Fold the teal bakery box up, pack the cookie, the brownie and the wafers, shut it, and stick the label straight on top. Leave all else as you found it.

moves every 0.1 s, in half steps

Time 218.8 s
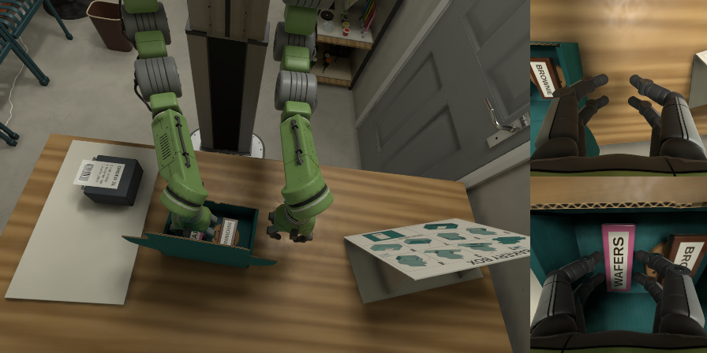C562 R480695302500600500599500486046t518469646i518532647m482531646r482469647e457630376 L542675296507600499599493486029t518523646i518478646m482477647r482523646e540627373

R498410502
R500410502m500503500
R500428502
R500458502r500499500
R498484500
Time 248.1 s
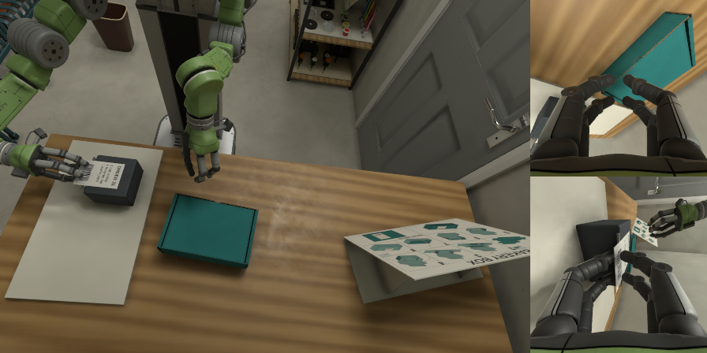C562 R401682336596526491526403497002t519491647i518509647m482511646r482491647e376640406 L483666331497593462559471425011t518514647i518486647m482486646r482514646e495639425

Rt500505500i500495499m500496500r500505499
Ri500499499m500496500
Ri500499499m500496500r500501499
Rt500502499i500496498m500499499r500503499
Rt500507496i500486494m500490495r500512494
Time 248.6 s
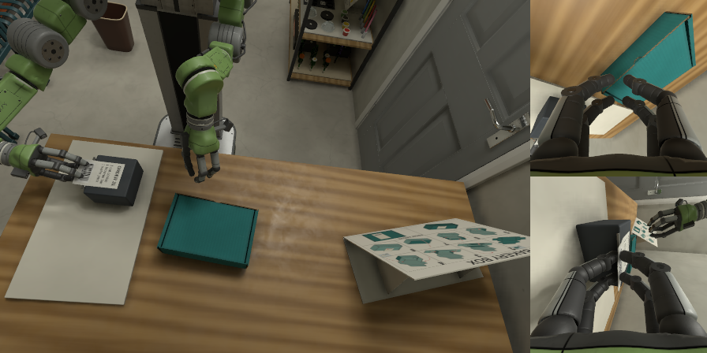C562 R401682336596526491526403497000t519494647i518509647m482508647r482493647e376640406 L483666331497593462559471425011t518514647i518486647m482486646r482514646e495639425

Rt500513493i500477489m500482490r500521489
Rt500517491i500473485m500476487r500525486
hold
R500494502m500478488
R500484502
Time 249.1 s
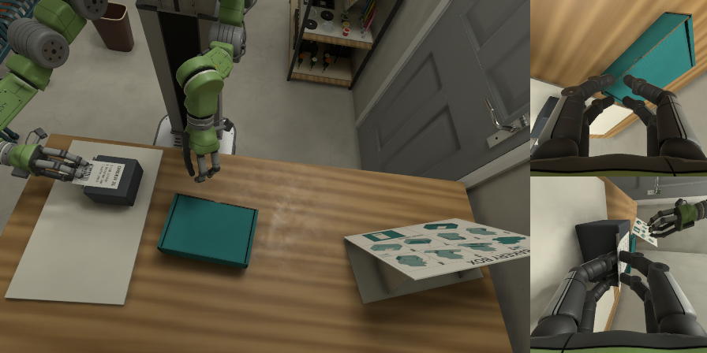C562 R401681336596526491526403497000t519496646i518506647m482507646r482496646e376640406 L483666331497593462559471425011t518514647i518486647m482486646r482514646e495639425

R498474502
R498466502
R499460504i500475486
R503452504
R502448502
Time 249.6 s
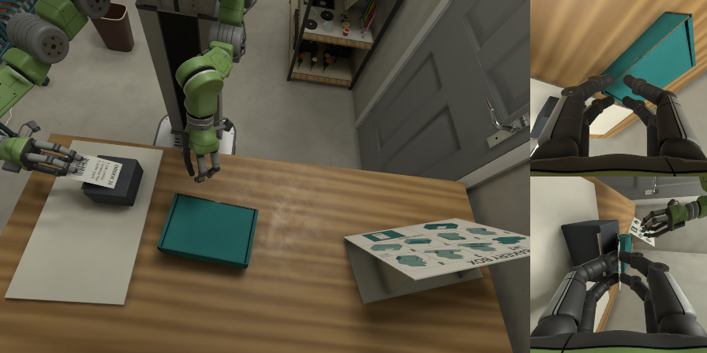C562 R401673336596526490526404497000t519496646i518506646m482507646r482496646e377637408 L483666331497593462559471425011t518514647i518486647m482486646r482514646e495639425

R502448500
R502462502
R502480502
hold
R500498502
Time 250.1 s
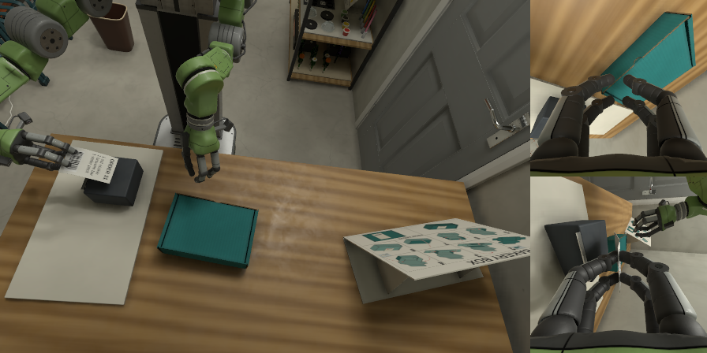C562 R401665336596526490526404497000t519496646i518506646m482507646r482496646e377634409 L483666331497593462559471425011t518514647i518486647m482486646r482514646e495639425

hold
B500504500
B502515500
B503530500
B505545500
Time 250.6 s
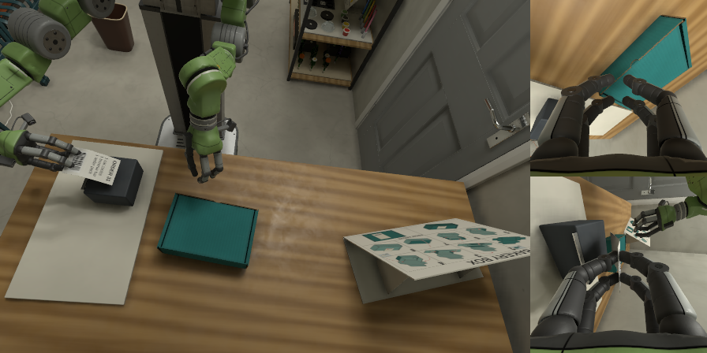C562 R405665335596525490525403498000t519496646i518506646m482507646r482496646e383634408 L487665331498593462559470425011t518514647i518486647m482486646r482514646e501639424

B506554500
B507558501
B506555501
B505547500
B504533499
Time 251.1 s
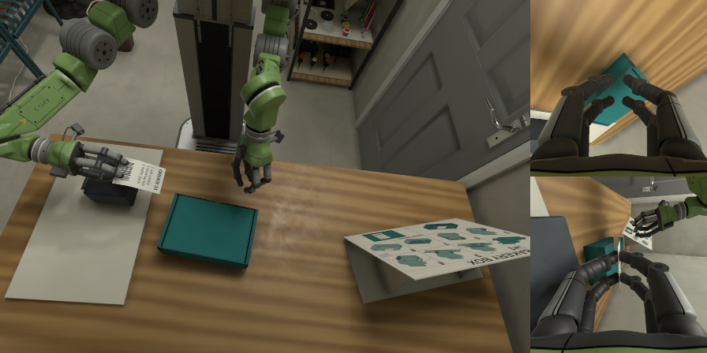C562 R436665330596527491527404497000t519496646i518506646m482507646r482496646e410634403 L518666325497593462560472425011t518514647i518486647m482486646r482514646e528639419

B502517500
hold
hold
hold
hold
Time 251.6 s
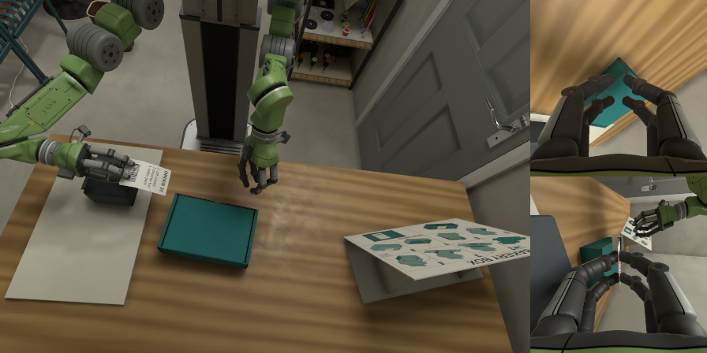C562 R437665330596526491526403497000t519496646i518506646m482507646r482496646e414634402 L519666325498593462559471425011t518514647i518486647m482486646r482514646e532639418

hold
R518494497505506507500 B500500500
R525492494510512515500
R535490491516522524500
R544488485520530527500
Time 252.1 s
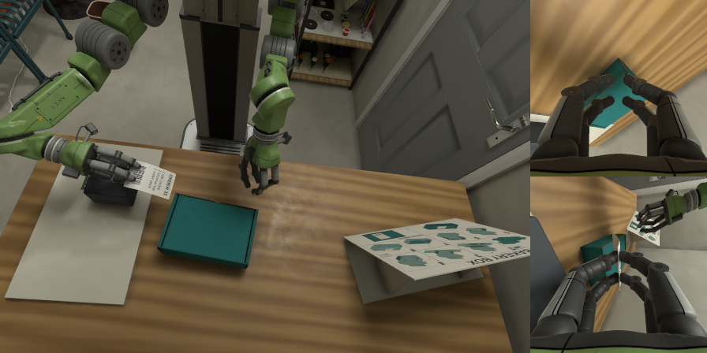C562 R442664328592536485534407489000t519496646i518506646m482507646r482496646e418635406 L520666325497593462559471425011t518514647i518486647m482486646r482514646e532639418

R554486484520536529500
R558486481520540529500
R558486481518542526500
R556488480516544524500e538516541 Le500498498
R554488482511548523500
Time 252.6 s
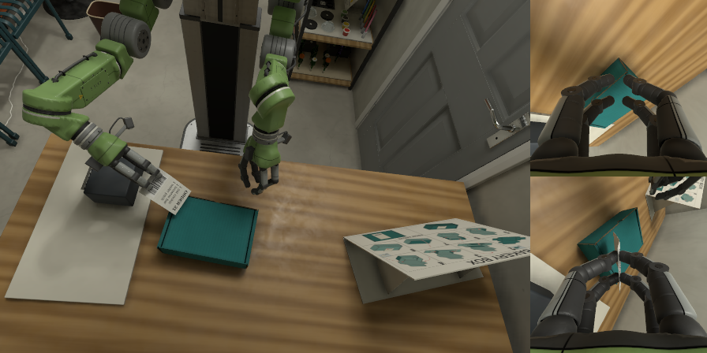C562 R456662322571561464546422459000t519496646i518506646m482507646r482496646e430637418 L520666325497593462559471425011t518514647i518486647m482486646r482514646e532639418

R554488482507550521500 L498498500500502500500
R556490482505550518500 L498494488505510503500
R556496482502552514500 L496496474509520509500
R558500481498552512500 L493494454514532516500
R556502480494552511500e514502512 L491494439519544521500e512468399
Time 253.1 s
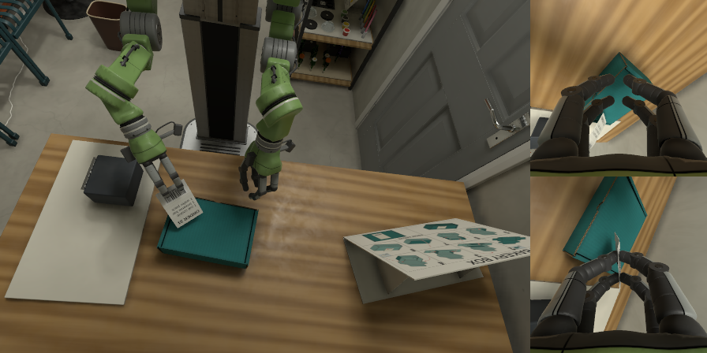C562 R469661316540571442533430437000t519496646i518506646m482507646r482496646e437639426 L519665320487594469550479416011t518514647i518486647m482486646r482514646e532636410

R556504480489552510500 L490490429518552526500
R556506480487552506500 L489490425515554530500
R556506482482552503500t500516491m500478488r500522488 L489488427511552533500
R554504482480550503500 L490488429509550535500
R552504484476546501500 L488490433505548536500
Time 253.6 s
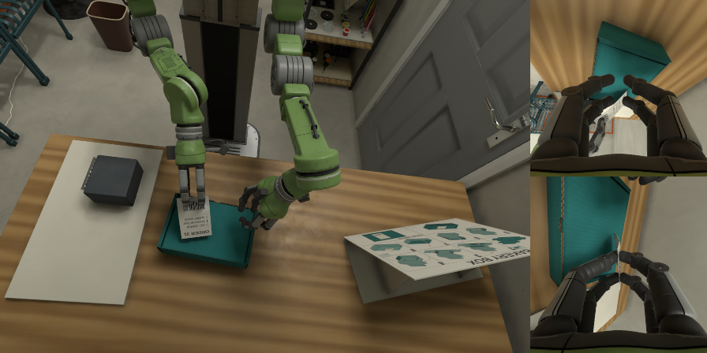C562 R483662310505564423507423436000t519496646i518506646m482507646r482496646e444640424 L515663301455589496509501400011t518514647i518486647m482486646r482514646e538623380

R548502483476540500500 L489492437501542534500
R539504488477532497500 L491494451498532529500
R527500492482524499500 L493494467497522523500
R512500498490514499500 L494496485498512512500
L495496497
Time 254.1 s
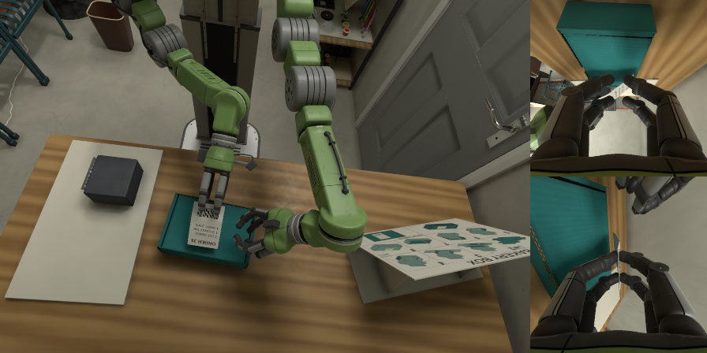C562 R492662306484550415492414450000t519496646i518506646m482507646r482496646e453642419 L513662290436576512483501402011t518514647i518486647m482486646r482514646e543610360

R498498502498500498500
R496498503
hold
hold
hold
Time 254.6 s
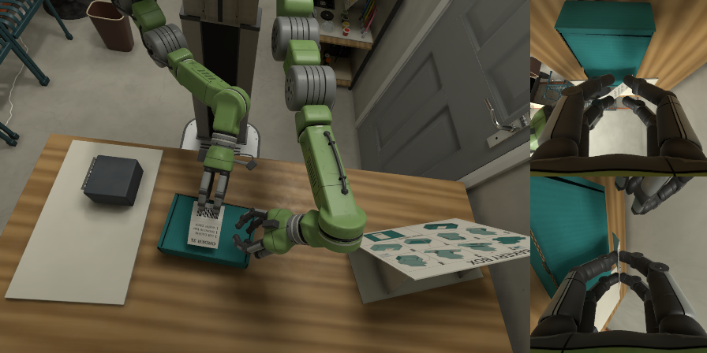C562 R492662306485550415492413451000t519496646i518506646m482507646r482496646e453643419 L513662290437576511482500402011t518514647i518486647m482486646r482514646e543610360

hold
R496500503 L495498505
hold
hold
L499498504
hold
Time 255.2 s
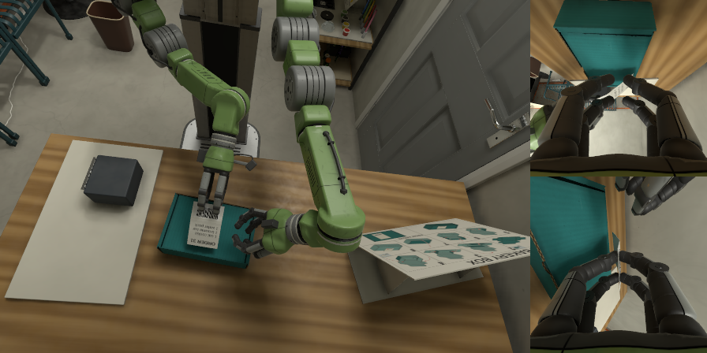C562 R491662306485550415492413451000t519496646i518506646m482507646r482496646e453643420 L512662290437576511483500402011t518514647i518486647m482486646r482514646e543610360

R500504502
R503516504502504502500
R503528506504504501500
R503532506504504501500
R499532506504502499500 L490502503
